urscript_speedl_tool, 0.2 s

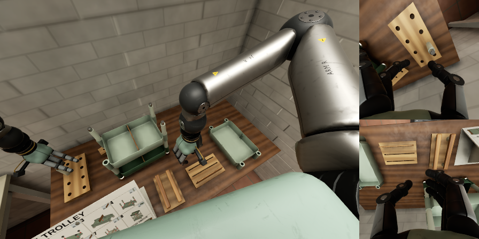R 36 538 239, -1 100 1, -86 0 -51, 28, tips 0 -24 145, 23 22 146, 0 22 147, -23 22 147. L -583 642 240, 0 100 -1, -99 0 14, 38, tips 0 28 145, 23 -103 129, 0 -27 146, -23 -100 131. Base. Camera 829, 0 79 62, 100 0 0

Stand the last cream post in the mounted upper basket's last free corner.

speedl(in_tool([0.000, 0.000, 0.000, 0.00, 0.00, 0.00]), a=5) # right
rq_move(197) # right
set_thumb([0.000, 0.000, 0.000]) # right
set_index([0.000, 0.000, 0.000]) # right
set_middle([0.000, 0.000, 0.000]) # right
set_ring([0.000, 0.000, 0.000]) # right
speedl(in_tool([0.025, 0.141, 0.102, 0.00, 0.00, 0.00]), a=5) # left
rq_move(178) # left
set_thumb([0.000, 0.000, 0.000]) # left
set_index([0.000, 0.000, 0.000]) # left
set_middle([0.000, 0.000, 0.000]) # left
set_ring([0.000, 0.000, 0.000]) # left
set_base([0.000, 0.000, 0.00])
